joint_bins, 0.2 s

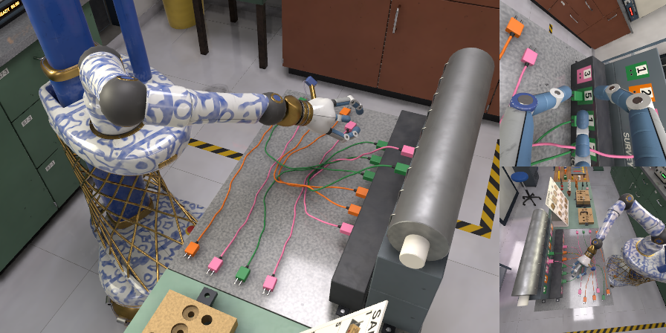R joints 20 67 69 108 32 -8 -42, 524 420 924, 28 84 -47, 89 -4 46, 35, tips 0 -26 146, 22 13 146, -22 13 147. Torso joints 493. Base. Camera 1103 -331 1754, -55 40 -73, 64 77 -6

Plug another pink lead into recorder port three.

111 109 102 122 128 170 128 63 128 128 128 128 128 128 128 128 128 128 128 128 128
